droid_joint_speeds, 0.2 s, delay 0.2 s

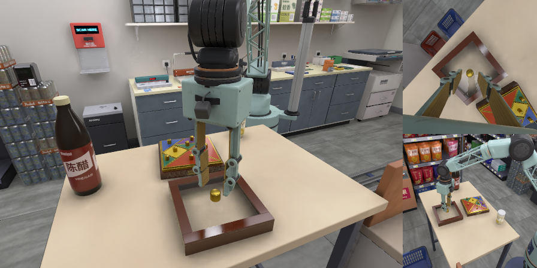R joints -4 38 82 0 60 12, 891 57 95, 0 0 -100, -15 -99 0, 53. Torso joints 158. Base. Camera 1291 192 425, -83 -35 -44, -39 92 -1

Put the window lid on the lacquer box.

[0.00, 0.04, 0.04, 0.00, -0.08, 0.00, 0.78, 0.000, 0.000, 0.000, 0.00]
